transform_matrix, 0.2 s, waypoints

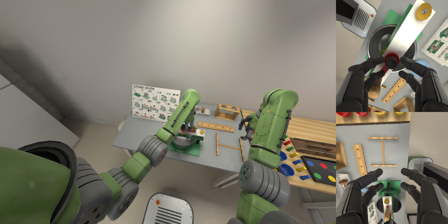R 514 -329 295, 0 0 -100, -100 0 0, 40, tips 19 -28 147, 18 28 147, -18 28 146, -18 -28 146. L 550 -4 210, 0 0 -100, 85 52 0, 33, tips 19 25 146, 18 -24 146, -18 -24 146, -18 24 147. Base. Camera 111 16 838, 64 14 -75, 22 -98 0
right matrix: 0.004 -1.000 0.005 0.514 -1.000 -0.004 0.002 -0.329 -0.002 -0.005 -1.000 0.295; gripper: 0.040; thumb: 0.019 -0.028 0.147; index: 0.018 0.028 0.147; middle: -0.018 0.028 0.146; ring: -0.018 -0.028 0.146
left matrix: -0.520 0.854 0.001 0.550 0.854 0.520 0.000 -0.004 0.000 0.001 -1.000 0.210; gripper: 0.033; thumb: 0.019 0.025 0.146; index: 0.018 -0.024 0.146; middle: -0.018 -0.024 0.146; ring: -0.018 0.024 0.147
base: 0.000 0.000 0.000

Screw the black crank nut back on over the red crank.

right matrix: 0.004 -1.000 0.019 0.513 -1.000 -0.004 -0.002 -0.329 0.002 -0.019 -1.000 0.294; index: 0.018 0.028 0.146
left matrix: -0.850 0.528 0.000 0.554 0.528 0.850 0.002 -0.001 0.001 0.002 -1.000 0.210; middle: -0.018 -0.024 0.147; ring: -0.018 0.023 0.146
